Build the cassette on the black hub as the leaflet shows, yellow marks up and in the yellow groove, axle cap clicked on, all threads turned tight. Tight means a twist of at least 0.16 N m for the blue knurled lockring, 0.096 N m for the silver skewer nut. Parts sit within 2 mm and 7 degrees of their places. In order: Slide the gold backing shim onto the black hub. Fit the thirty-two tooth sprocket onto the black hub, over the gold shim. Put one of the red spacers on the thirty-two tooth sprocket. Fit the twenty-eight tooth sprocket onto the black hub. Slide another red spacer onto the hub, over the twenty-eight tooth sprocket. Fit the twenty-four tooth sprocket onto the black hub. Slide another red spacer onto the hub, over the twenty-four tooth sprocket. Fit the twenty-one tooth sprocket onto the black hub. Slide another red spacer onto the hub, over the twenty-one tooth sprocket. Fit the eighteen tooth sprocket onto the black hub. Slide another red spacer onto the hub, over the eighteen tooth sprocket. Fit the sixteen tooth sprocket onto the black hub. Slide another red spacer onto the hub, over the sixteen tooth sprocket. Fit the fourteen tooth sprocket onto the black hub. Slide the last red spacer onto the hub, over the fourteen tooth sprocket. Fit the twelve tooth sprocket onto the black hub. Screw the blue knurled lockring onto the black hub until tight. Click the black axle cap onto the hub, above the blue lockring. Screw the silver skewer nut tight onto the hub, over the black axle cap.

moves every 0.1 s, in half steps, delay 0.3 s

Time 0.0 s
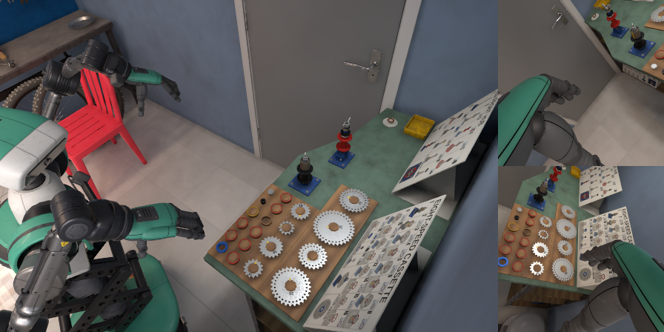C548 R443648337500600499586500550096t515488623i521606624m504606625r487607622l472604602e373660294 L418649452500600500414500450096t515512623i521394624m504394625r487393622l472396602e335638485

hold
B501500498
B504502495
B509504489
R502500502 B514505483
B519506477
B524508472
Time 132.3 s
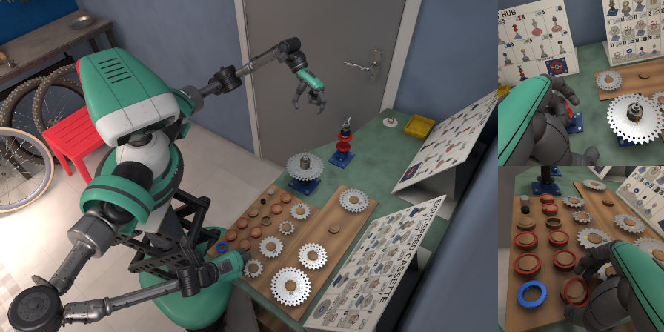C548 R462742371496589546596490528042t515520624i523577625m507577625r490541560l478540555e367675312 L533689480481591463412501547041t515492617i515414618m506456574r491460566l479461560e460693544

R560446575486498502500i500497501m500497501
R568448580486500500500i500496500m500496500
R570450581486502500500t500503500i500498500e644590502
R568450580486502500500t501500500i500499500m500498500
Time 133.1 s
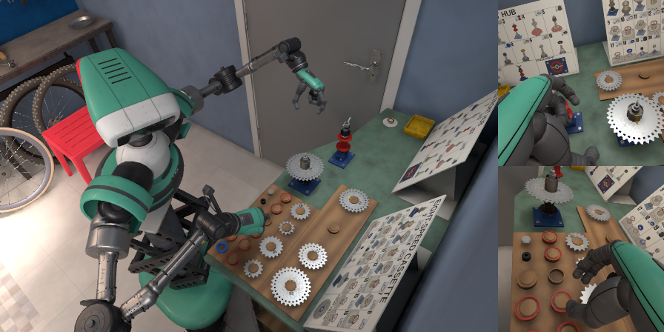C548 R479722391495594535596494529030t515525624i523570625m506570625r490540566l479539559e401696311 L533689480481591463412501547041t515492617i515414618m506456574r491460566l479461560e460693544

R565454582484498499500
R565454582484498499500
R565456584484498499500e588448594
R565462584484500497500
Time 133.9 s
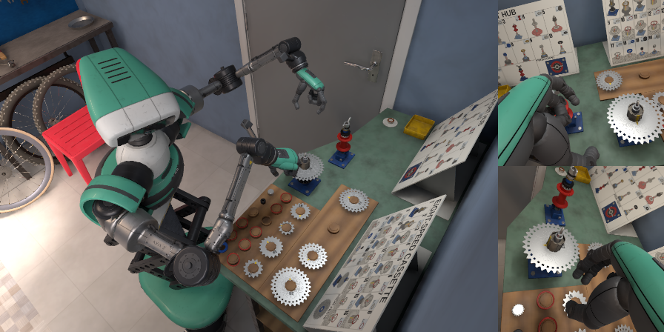C548 R509703426494599512595502530030t515524624i523570625m506569625r490541566l479539559e450689344 L533689480481591463412501547041t515492617i515414618m506456574r491460566l479461560e460693544

R549518559490498498500
R531536536
R516550515
R506554503e501522494
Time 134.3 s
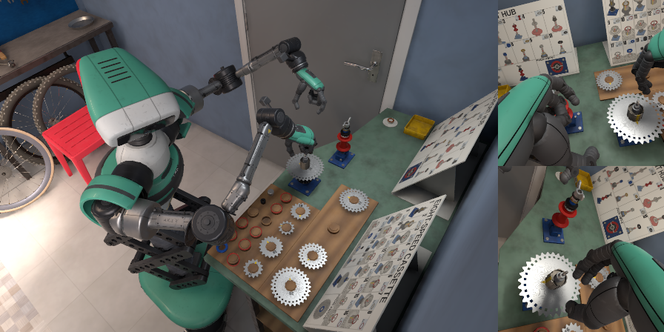C548 R521700440494600504595505530030t515524624i523570625m506569625r490541566l479539559e459681367 L533689480481591463412501547041t515492617i515414618m506456574r491460566l479461560e460693544

R502550498
R500542498
R498524500
hold
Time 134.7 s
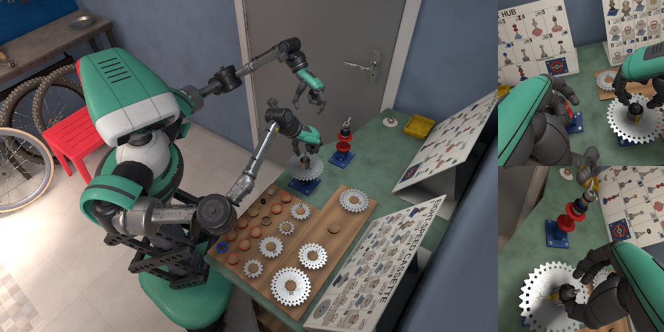C548 R527709447494600500595506530030t515524624i523570625m506569625r490541566l479539559e460683373 L533689480481591463412501547041t515492617i515414618m506456574r491460566l479461560e460693544

R500500500
R500500500
R500496500t500497500i500503500m500503500
R498476500500494500500t500491500i500508500m500509500
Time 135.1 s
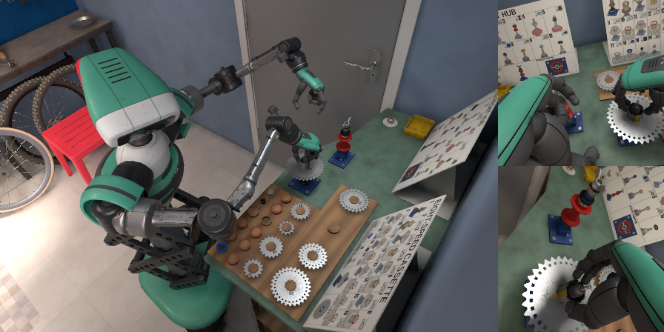C548 R527715447494600500595505530030t515524624i523570625m506569625r490541566l479539559e460686371 L533689480481591463412501547041t515492617i515414618m506456574r491460566l479461560e460693544

R497454495500486500500t500488500i500511500m500512500
R483442481500478498500t500491500m500509500
R468442460500472498500
R452462437500470498500
R440484423502470500500e471516406
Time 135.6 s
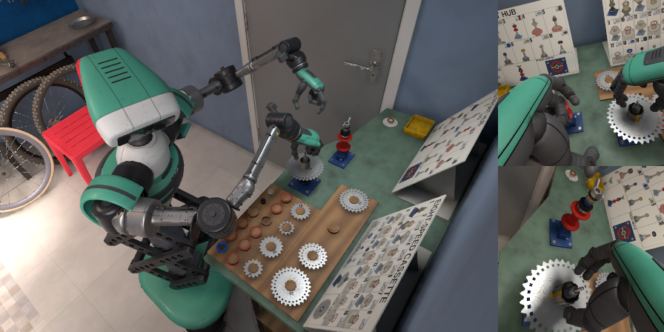C548 R527709447494600500593505537049t515515624i523579626m507579625r490541566l479539559e460685371 L533689480481591463412501547041t515492617i515414618m506456574r491460566l479461560e460693544

R433502416502474500500
R433508416502476500500
R434516420500472502500
R436520420500468502500
